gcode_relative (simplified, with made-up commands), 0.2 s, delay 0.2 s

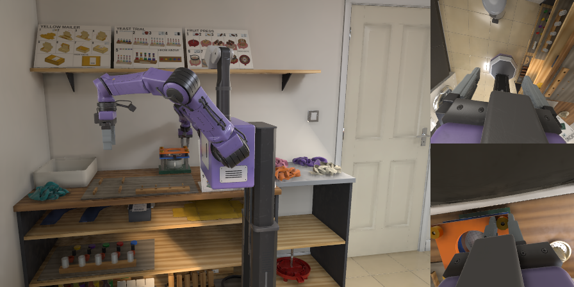R 140 -888 1012, 1 -34 -94, -100 -2 0, 26. L 499 97 1207, 0 0 -100, 0 -100 0, 94. Base. Camera 323 1322 1417, -17 -97 -17, -98 18 0

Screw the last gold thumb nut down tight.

T1 G91 G1 X0.0 Y-0.1 Z0.0 A0.0 B0.0 C-8.3 S20.3
